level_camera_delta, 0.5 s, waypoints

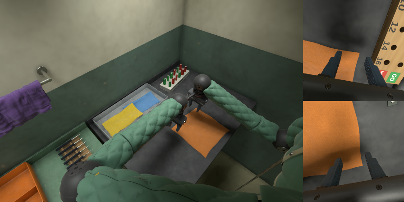R 237 771 654, -4 100 4, -69 -6 72, 50. L 97 773 519, -4 100 3, -70 -5 71, 50. Base. Camera 854, -3 73 68, 100 4 0

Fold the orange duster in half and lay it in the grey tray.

R604540450496500496500 L600540452496500496500 B500500500
